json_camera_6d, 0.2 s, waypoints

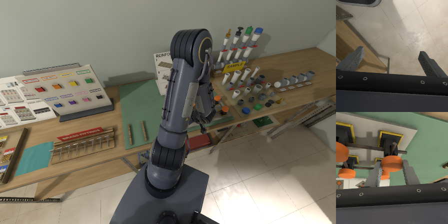R 101 38 779, -33 12 94, -80 48 -35, 40. L -463 494 239, 0 58 81, -41 74 -53, 110. Base. Head -66 54. Camera 745, 0 -58 -81
{"right": {"position": [0.101, 0.038, 0.779], "rotation": [0.493, 0.867, 0.066, -0.803, 0.483, -0.348], "gripper": 0.040}, "left": {"position": [-0.463, 0.494, 0.239], "rotation": [0.912, 0.333, -0.240, -0.411, 0.742, -0.530], "gripper": 0.110}, "base": [0.000, 0.000, 0.000], "head": [-1.148, 0.950]}

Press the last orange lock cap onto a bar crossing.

{"right": {"position": [0.101, 0.042, 0.784], "rotation": [0.498, 0.865, 0.055, -0.803, 0.484, -0.346], "gripper": 0.031}, "left": {"position": [-0.463, 0.494, 0.239], "rotation": [0.912, 0.334, -0.239, -0.411, 0.742, -0.529], "gripper": 0.110}, "base": [0.000, 0.000, 0.000], "head": [-1.147, 0.950]}
